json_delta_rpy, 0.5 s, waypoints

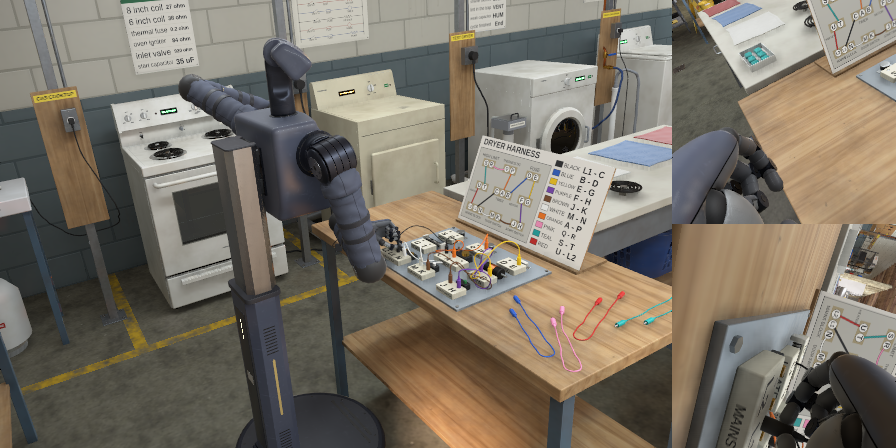R 392 -47 37, 41 -79 -46, 87 48 -5, 1, tips 15 35 106, 18 57 109, 7 45 63, -10 44 56, -23 42 51. L 319 432 271, -6 -34 -94, -99 17 0, 14, tips 17 -27 106, 17 -67 108, 6 -44 74, -10 -40 66, -22 -39 60. Base. Camera -617 -1501 865, 44 82 -38, 86 -50 -8

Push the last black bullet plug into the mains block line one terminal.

{"right": {"position": {"x": 0.5, "y": -1.2, "z": 4.7}, "rotation": {"roll": -0.6, "pitch": 0.0, "yaw": -0.1}, "grip": 0.17, "thumb": {"thumb_x": 1.6, "thumb_y": -9.7, "thumb_z": 1.5}, "index": {"index_x": -1.2, "index_y": 10.9, "index_z": -1.0}, "middle": {"middle_x": 0.0, "middle_y": -2.0, "middle_z": 7.0}, "ring": {"ring_x": 0.0, "ring_y": -4.0, "ring_z": 4.0}, "little": {"little_x": 1.0, "little_y": -3.0, "little_z": 4.0}}, "left": {"position": {"x": 0.2, "y": -0.1, "z": 0.3}, "grip": 0.15, "thumb": {"thumb_x": -0.4, "thumb_y": -0.5, "thumb_z": 0.2}, "index": {"index_x": -0.3, "index_y": 0.1, "index_z": 0.0}, "middle": {"middle_x": 0.0, "middle_y": -0.1, "middle_z": 0.2}, "ring": {"ring_x": -0.1, "ring_y": -0.1, "ring_z": -0.4}, "little": {"little_x": 1.0, "little_y": -0.3, "little_z": 0.3}}}
